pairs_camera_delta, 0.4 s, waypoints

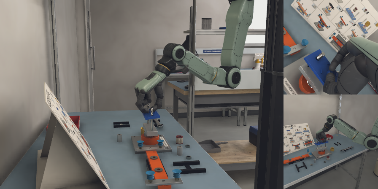R 29 71 1109, 0 97 24, -89 11 -44, 0, tips 22 42 129, 24 68 132, 8 54 76, -14 52 67. Base. Camera 389, -1 -99 -17

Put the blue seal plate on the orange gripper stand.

position x=+1 y=+38 z=+6 rotation rx=+0.0 ry=+0.2 rz=+0.4 grip=-1 thumb thumb_x=+1 thumb_y=+7 thumb_z=-4 index index_x=+1 index_y=-7 index_z=-3 middle middle_x=+0 middle_y=+0 middle_z=+0 ring ring_x=+0 ring_y=+0 ring_z=+0 | base forward=+0 left=+0 turn_left=-0.1
